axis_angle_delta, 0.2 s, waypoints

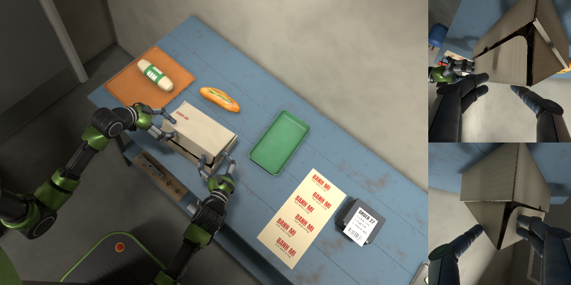R 604 -29 973, 59 75 -29, -81 55 -20, 56, tips 0 -37 145, 12 37 147, -12 35 147. L 574 145 1010, 51 -67 -55, 73 67 -14, 37, tips 0 28 146, 12 -26 147, -12 -26 147. Base. Camera 233 -239 2071, 35 21 -92, 66 -75 8

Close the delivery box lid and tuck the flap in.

right position: 0.1 0.0 -0.3; rotation: 0.34 -0.33 -0.88 0.1; gripper: 5.5; thumb: 0.0 0.0 0.0; index: 0.0 -0.2 0.0; middle: 0.0 0.0 0.0
left position: -0.1 0.0 -0.3; rotation: -0.18 0.97 -0.18 0.1; gripper: 3.6; thumb: 0.0 -0.1 0.0; index: 0.0 0.0 0.0; middle: 0.0 0.0 0.0
base: 0.0 0.0 0.0
